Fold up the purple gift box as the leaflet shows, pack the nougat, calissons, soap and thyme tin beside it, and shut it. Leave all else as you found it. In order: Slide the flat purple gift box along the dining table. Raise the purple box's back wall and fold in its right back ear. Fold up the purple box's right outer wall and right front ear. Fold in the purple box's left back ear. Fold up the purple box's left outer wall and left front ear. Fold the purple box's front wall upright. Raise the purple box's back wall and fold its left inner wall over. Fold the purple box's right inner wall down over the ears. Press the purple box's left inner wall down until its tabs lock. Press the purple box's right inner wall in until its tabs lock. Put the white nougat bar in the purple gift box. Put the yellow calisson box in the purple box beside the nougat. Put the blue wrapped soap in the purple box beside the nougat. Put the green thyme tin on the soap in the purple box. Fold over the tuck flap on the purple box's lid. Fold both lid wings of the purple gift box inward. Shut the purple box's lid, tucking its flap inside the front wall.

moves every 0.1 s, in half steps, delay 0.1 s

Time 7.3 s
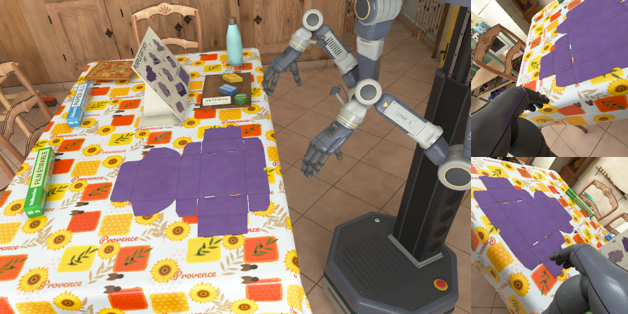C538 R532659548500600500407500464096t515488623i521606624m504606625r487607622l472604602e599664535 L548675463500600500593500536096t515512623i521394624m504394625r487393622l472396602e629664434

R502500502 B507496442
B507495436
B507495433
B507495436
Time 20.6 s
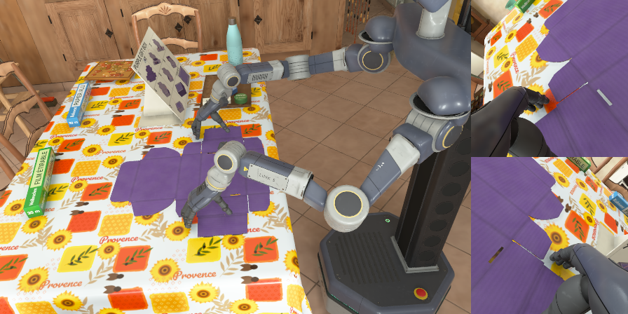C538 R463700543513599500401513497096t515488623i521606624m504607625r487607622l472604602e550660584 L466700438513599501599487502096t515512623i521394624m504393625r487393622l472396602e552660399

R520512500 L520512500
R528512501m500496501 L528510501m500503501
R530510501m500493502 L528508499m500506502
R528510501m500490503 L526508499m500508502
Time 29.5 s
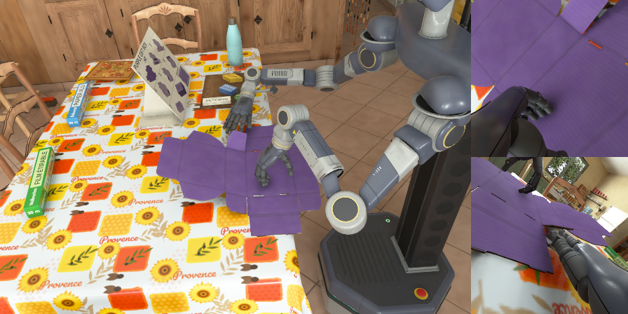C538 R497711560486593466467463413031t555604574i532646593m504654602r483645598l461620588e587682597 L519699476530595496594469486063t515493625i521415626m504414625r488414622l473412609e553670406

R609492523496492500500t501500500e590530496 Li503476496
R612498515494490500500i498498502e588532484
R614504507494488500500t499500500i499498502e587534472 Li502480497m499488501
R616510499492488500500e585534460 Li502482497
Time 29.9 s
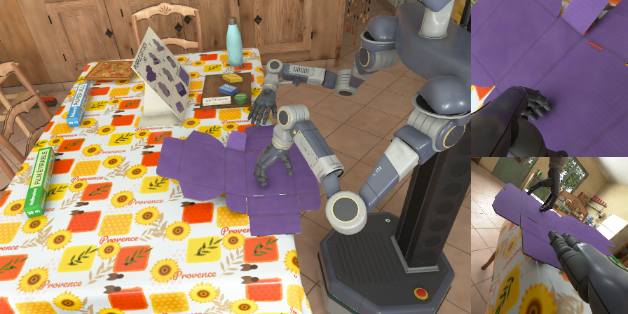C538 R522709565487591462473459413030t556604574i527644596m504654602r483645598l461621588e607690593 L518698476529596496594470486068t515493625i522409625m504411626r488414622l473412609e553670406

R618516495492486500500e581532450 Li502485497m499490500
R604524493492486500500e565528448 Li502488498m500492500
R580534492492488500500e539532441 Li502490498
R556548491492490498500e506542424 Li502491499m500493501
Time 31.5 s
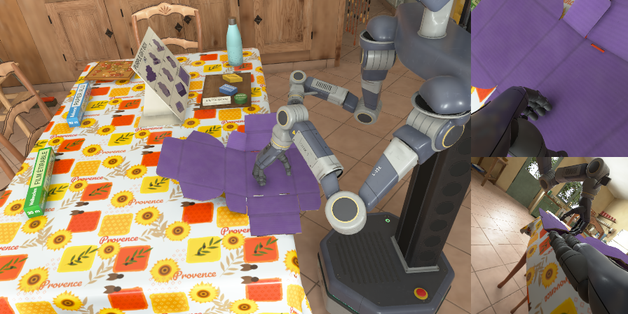C538 R544713550490590458481457412029t555604574i527644596m505652604r483642601l460622587e616704569 L517698477528596497595471486067t515493625i521411625m504412625r488414622l473412609e553670406

R502460430516502494500r498502497l499503496e492500502 Li500501500
R502484426518500494500m500502497e490502502 Li500501500m501500500
R502504428522500495500r498503496l500501498e488504496
R501510446518500496500r498503496 Li500502501
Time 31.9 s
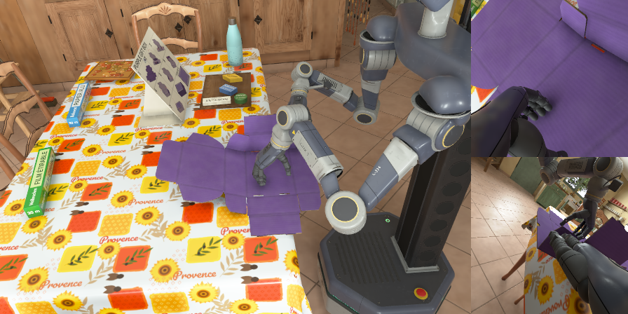C538 R545705536493596473477472407030t555604574i527644596m504653602r483644598l460622586e613704569 L517699477528596497595471486066t515493625i521412625m504413625r488414622l473412609e553670406

R501506474l500502497
R500504492m500500501 Li500503501m501500500
R500504498502498498500m500500501
Rr500501499 Lm500501501
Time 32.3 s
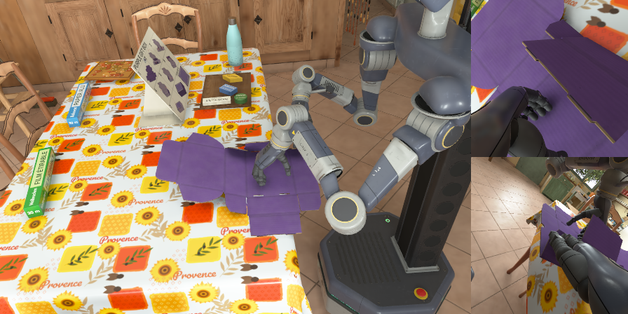C538 R545705531494597478477477406030t555604574i527644596m504654601r481646596l461622587e613704568 L517699477528596497595471486066t515493625i521412625m505413625r488414622l473412609e553670406

Rm500501499 Li499504501
R500500500m501500500 Lm499501500
R499490522r501501500
R499478550m501499501r501500500 Li500504501
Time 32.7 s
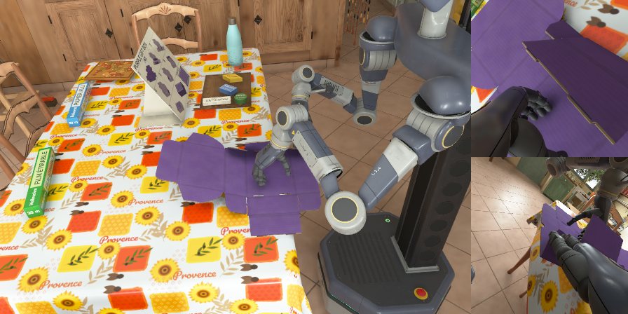C538 R545705532494597478477477405031t555604574i527644596m504655601r481647595l461622587e612703570 L517699477528596497595471486065t515493625i521413625m504414626r488414622l473412609e553670406

R496474572r501499502
R492478584502496500500m500499500r501500500 Li500505501
R488482588504496498500m499500500r501499501e488460572 L520526494496502498500
R482478588506496498500r500499500e492442586 L524526495498502508500
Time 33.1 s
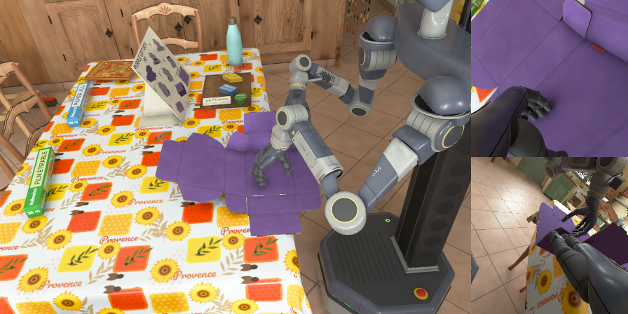C538 R543700548494598479478478405030t555604574i527644596m505653602r482646596l461622587e610697584 L517699477527596497595473486065t515493625i521413626m504414625r488414622l473412609e554671405

R484454576516506494500e488428592 L526526493500504514500
R487428560528516491500r499502497e482406598 L524526493500504516500i499508500
R483402540534520491500e464388595 L522524495500502516500
R479390526534522491500r500502497e444384577 L518520494500502514500i499512500
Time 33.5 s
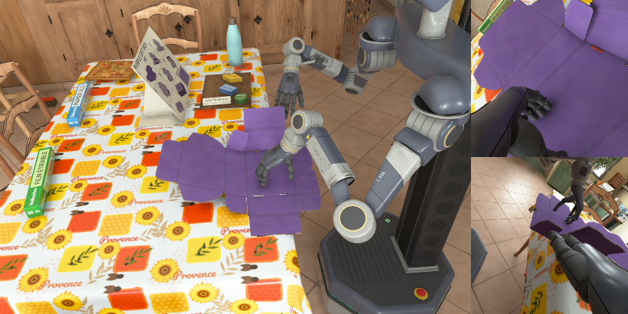C538 R540687565499600494471494404030t555604574i527644596m504654602r482643600l461622587e605676605 L519700476509600499598491484067t515493625i521410626m504413625r488414622l473412609e561675400

R486424510522514495500 L514516494500502506500i499511500
R494472502 L510514496500502498500
Lm500503501
Rr500503497 Li500507500
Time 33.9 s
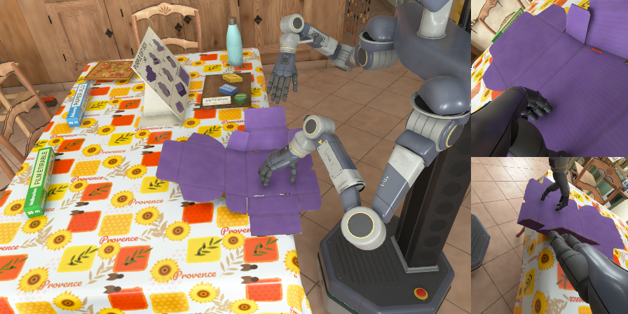C538 R537674568502600507463507407030t555604574i527644596m504654602r483643601l461622587e599666611 L520701476501600500599499483065t515493625i520415625m504412625r488414622l473412609e563677399

Lm500504501
Rr499503496
R502502498 Li500504500
Rr500500499 Lm500505501
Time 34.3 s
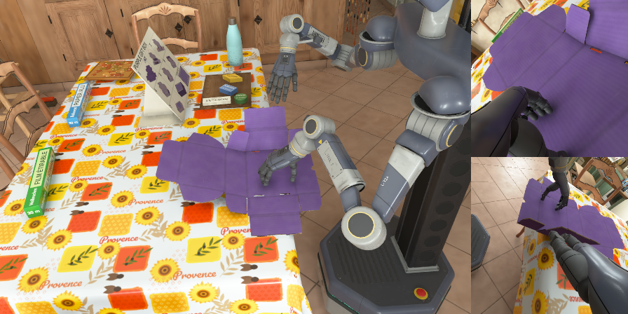C538 R537674568502600507463507407030t555604574i527644596m504654602r482645597l461622587e600667611 L520701476501600500599499483063t515493625i520417626m504412625r488414622l473412609e563677399

Rr500499501 Li501503500
R500500498 Li501502500
Lm500506501
Li500501500
Rt502499501i500499502m500499501l499501498 Li501500500
Rt518484510i498491510m500494506r500499502 Li500499500m500507501
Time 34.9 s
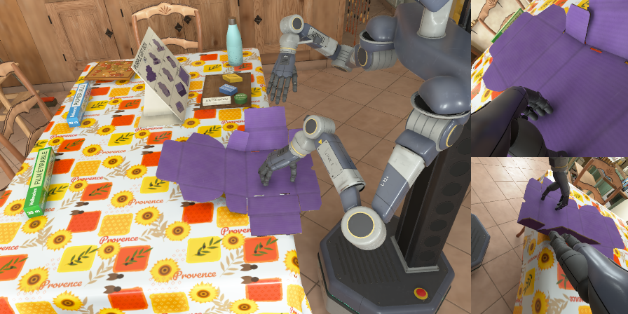C538 R537675568502600507463507407030t555603574i527644596m504654602r482645598l461622586e600667610 L520701476501600500599499483063t515493625i521417625m504412625r488414622l473412609e563677399

Rt522456528i497482517m500484513r502490509l501499501 Lm500507501
Rt502427543i495469523m500471519r504479517l505493507 Li500498500m500508500
Rt460412540i497477515m500461516r504475517l509487512
Rt442427521i498484509r503476513l509488510 Li500497500
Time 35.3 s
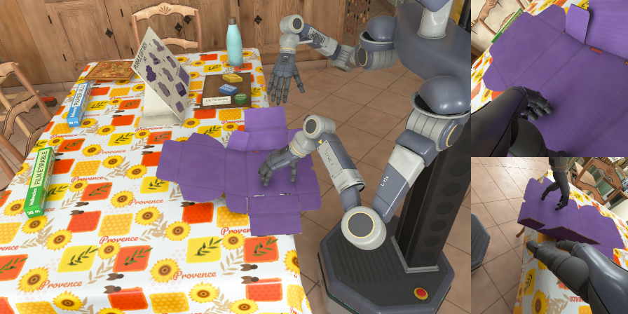C538 R537675568502600507463507407062t572547611i522619618m504629620r485629611l464615594e600667610 L520701476501600500599499483063t515493625i521417625m504412625r488414622l473412609e563677399

Rt454457504i499491504m500484503r502482507 Lm500508501
Rt478481497l503496503 Li500496500
Rt492493498 L506512498498500494500
R500496494502502500500t497504500i500497501m500497500r500496501l501498502 Li500497500
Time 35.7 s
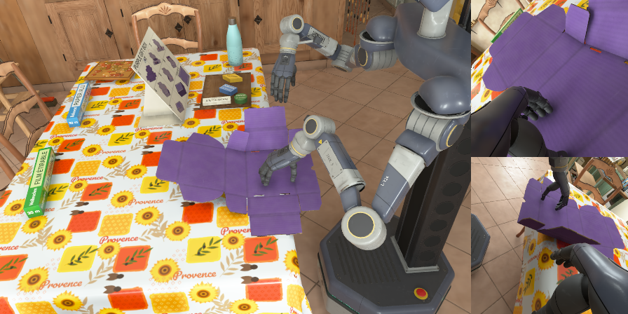C538 R537675568502600507463507407096t517489624i521606624m504606625r488607621l471605602e600667610 L520701476501600500599499483064t515493625i521414625m504414625r488414622l473412609e563677399

R495462456504520496500t498504501i500492501m500495500r500494501l501497502e481446522
R490420408508540494500t499507501i500492501m500495500r500494500l500496502e443396531
R489416380510550492500m500495500r500496500l500496502e412382518
R487436376508554492500t500502500m500499500r500496500e396384493 Li500501500
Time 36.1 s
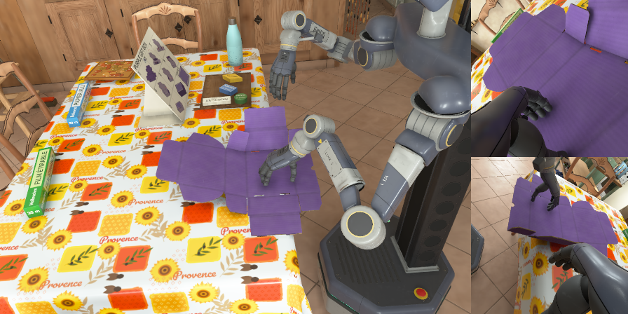C538 R535664555507599511446513417090t515495625i521598625m504601625r488601622l472600605e588648615 L520701476500600499599499483064t515493625i521413625m504415625r488414622l473412609e563676399

R485460382508552490500t500511501i500494501m500497500e389388469 Lm501506500
R485480386510550486500t500502500i500498500m500499500e383394445
R479512387517544474500t500498500i500501500m500498500e374408415 Li500501500
R471546389521538460500e371440387 Lm500505501
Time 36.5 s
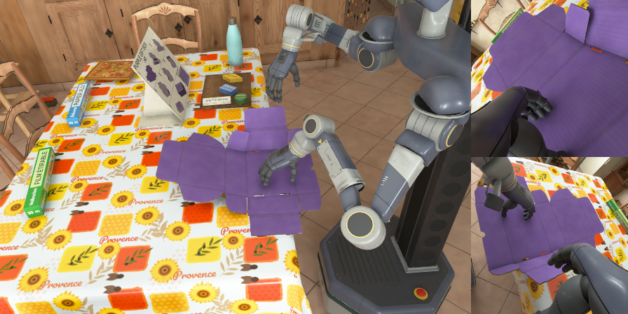C538 R532657529522597515421526444081t515501625i521594626m504598625r488598622l472598606e562625603 L520701476501600499599499483064t515493625i521413625m504415625r488414622l473412609e563677399

R469574395523534453500e381482373 Li500502500
R470594405523532453500e401512370 Lm500504501
R480596423519526464500
R489588444511518478500 Li499502500
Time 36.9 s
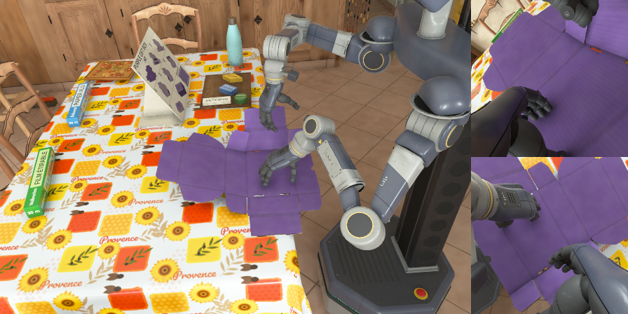C538 R526673507558579521426561473086t515496625i521597626m504598625r488598622l472598606e540625576 L520701476501600500599499483064t515493625i521413625m504416625r488414622l473412609e563677399

R497580462504512488500 L508504496m500503501
R499572472500510492500e487538470 L506494490i499503500
R501558478500506496500 L501482474500506494500i500500501m499503501
R502544484 L495468458500514494500i501499500m499500500
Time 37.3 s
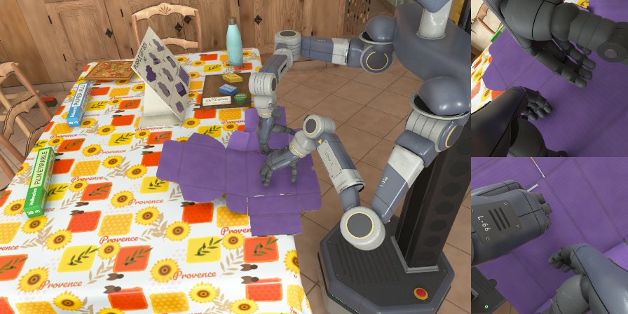C538 R525690499567572518430569482086t515496625i521597626m504598625r488598622l472598606e536634568 L521701474503600499598497482061t515493625i520415625m505418626r488414622l473412609e564676397

R502534490500502500500 L488458438498520494500m500497500
R504526496 L478454419498524496500m500496499e537466441
R508524498i501507499 L470454405500532500500
R510522500i502510499m500506500r500503499 L466456399504540504500
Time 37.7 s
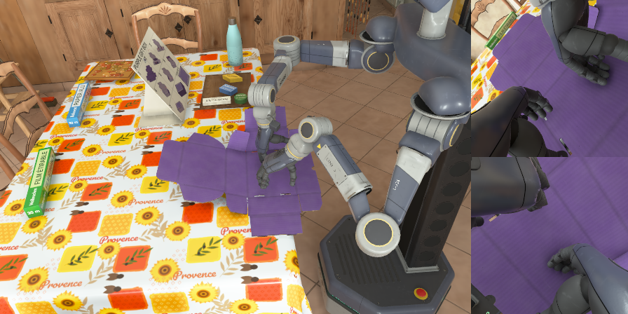C538 R524694497566574516428568483079t515496625i520589626m504592625r488595622l472598606e536635567 L517691459506600498594494466063t515493625i521414625m504415625r488414622l473412609e573670385

Ri502513498m500509500 L461458393504546506500
Ri503515498m500510500r500506499 L455458391504546508500
Ri503517497m500512500 L470470427504532506500
Ri504519497m500513500r500507500 L489488474
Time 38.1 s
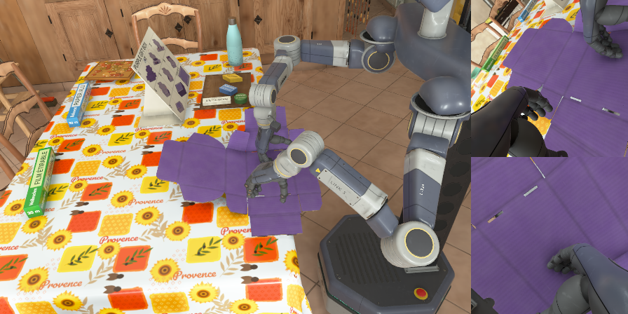C538 R524695497565574516428567483078t515496625i519588626m504591625r488594622l472598606e536635568 L508682436500600500579500438064t515493625i521414625m504414625r488414622l473412609e582667378

Ri504521496m501514499
Ri505522495m501515499r500508499
Ri505523495m500516499
Ri505524495m500516499r499507499
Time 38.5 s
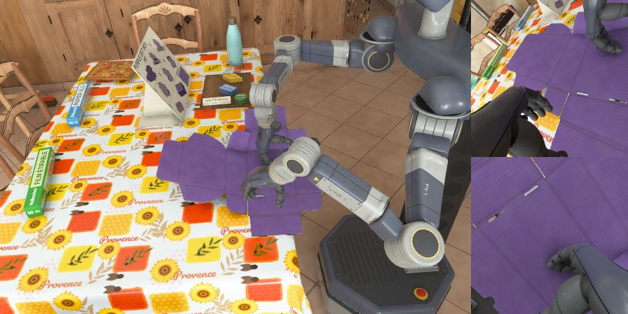C538 R525694497565574517428567483080t515496625i520590626m504593625r488596622l472598606e536635567 L507681434500600500577500436064t515493625i521414625m504414625r488414622l473412609e582667378

Ri505525494m500516499r499507499 L498502502
Ri506526493m500517499 L496504502
Ri506528491m500516498
Ri507530489m500517498
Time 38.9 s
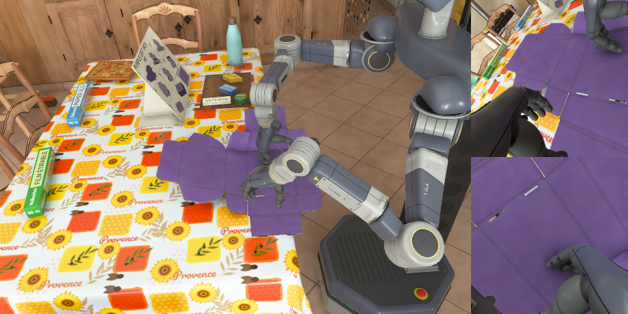C538 R525694497565574516428567483081t515496625i520590628m504595625r488599621l472598606e536635568 L507682435500600500577500436064t515493625i521414625m504414625r488414622l473412609e582667378

Ri507531488
Ri508531488
Ri508530488m500516498 Lt501499500i500499500l500499500
Ri508528489m500516498r499503500 Lt522493500i500488499m500494501r500498500
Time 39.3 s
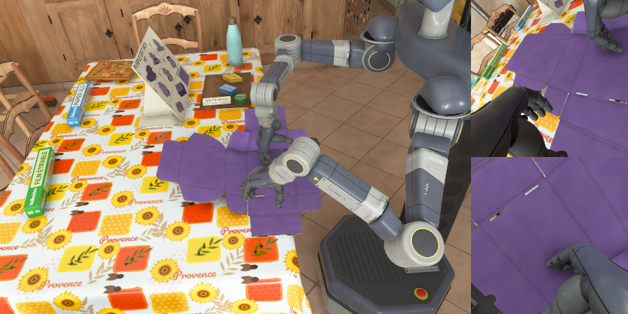C538 R525694497565574516428567483083t515496625i520591628m504596625r488600621l472598606e536635568 L507682435500600500577500436064t516493625i521414625m504414625r488414622l472411609e582667378

Ri508526489m499517498r499502500 Lt546465491i502474494m500478502r499488499l498494498
Ri508524490 Lt552441474i504457482m500452491r498468495l494485493
Ri507520491r499502500 Lt529427459i505459477m500446480r496451481l490472482
R506524500500498492500r499502500 Lt491434458i503472479m501460477r496458478l491475481
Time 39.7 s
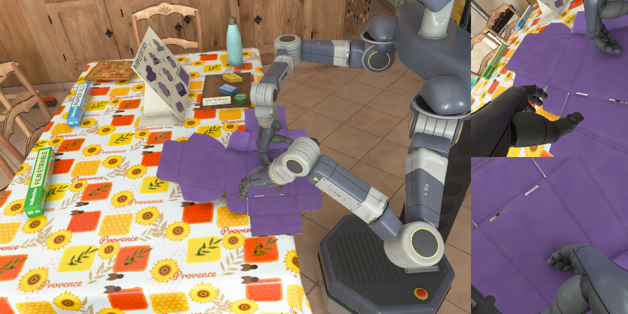C538 R525694497565574517428567483084t515496625i523595623m504595625r487598621l472598606e536635567 L507682435500600500577500436053t576436600i525370609m504366618r485379616l467397603e582667378

Ri503516495m500519498 Lt481460473m501482485l493481483
Ri502515497m500520498r500503500 Lt485485491i501495494m500494493r499492492
Rm501521498 Lt494497499m500498497
Ri501514499 L492514484502504502500t497499500i500499499l499496495
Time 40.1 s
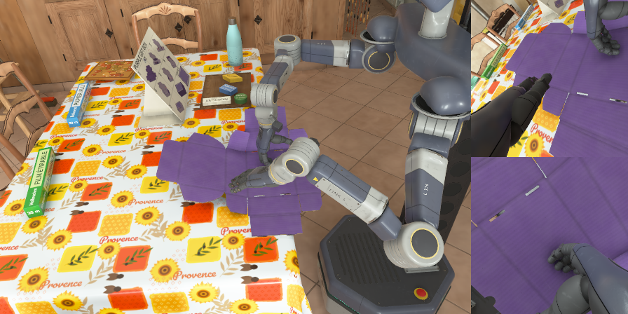C538 R525694497564575517427567483084t515496625i524596622m503594625r487598621l472598606e536635567 L507682435500600500577500436030t557397575i527357597m504347602r483356598l461380589e582667378

Rm501522498r501503500 L474554435508518506500l499497497
Ri500514499r501503500 L457588397514528512500e544546511
Ri500516498m502522498 L450596401518532514500l500497497e522538517
Ri499518497m502523497r501502500 L448590427518534514500l500498498e487524522
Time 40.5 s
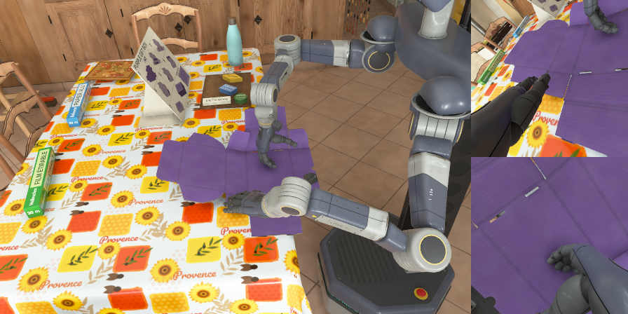C538 R524694496564575516427566483084t515496625i523594625m503596626r487599622l472598606e536635567 L499698417493599511564512424029t556396574i527357597m504347602r483355598l460377585e588675380

L447580459518534514500l500499498e459510525
Ri500520495r501500500 L446572485516532514500
Rm503522496r500498500 L450560509514528512500l500501501
Ri500521493 L459544531512524508500
